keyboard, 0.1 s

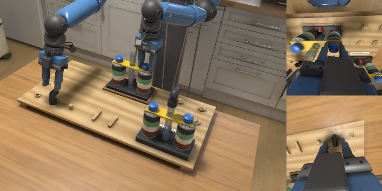R -292 623 853, -11 97 -23, -91 0 42, 43. L 59 563 941, 0 100 0, 81 0 -59, 39. Base. Camera 741, 5 60 80, 100 -8 0

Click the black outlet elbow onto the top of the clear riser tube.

L> d1 q11
